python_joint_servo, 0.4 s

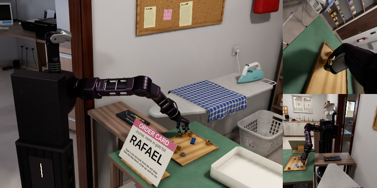R joints 31 110 -78 91 52 -32 71, 238 -669 883, -20 -16 -97, 61 -79 0, 7, tips 13 25 104, 13 53 105, 5 36 58, -8 34 52, -17 33 47. Torso joints 649. Base. Camera -1348 -766 1805, 89 20 -40, 23 -97 3
arm.servo_j([0.549, 1.913, -1.353, 1.595, 0.901, -0.565, 1.239])
arm.gripper.move(0.007)
arm.move_thumb(0.013, 0.025, 0.104)
arm.move_index(0.013, 0.053, 0.105)
arm.move_middle(0.005, 0.036, 0.058)
arm.move_ring(-0.008, 0.034, 0.052)
arm.move_little(-0.017, 0.033, 0.047)
torso.move(0.649)
base.move(0.000, 0.000, 0.000)

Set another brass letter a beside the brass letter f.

arm.servo_j([0.498, 2.093, -1.267, 1.730, 1.083, -0.422, 0.934])
arm.gripper.move(0.000)
arm.move_thumb(0.014, 0.037, 0.100)
arm.move_index(0.015, 0.041, 0.101)
arm.move_middle(0.005, 0.036, 0.055)
arm.move_ring(-0.008, 0.034, 0.050)
arm.move_little(-0.017, 0.033, 0.045)
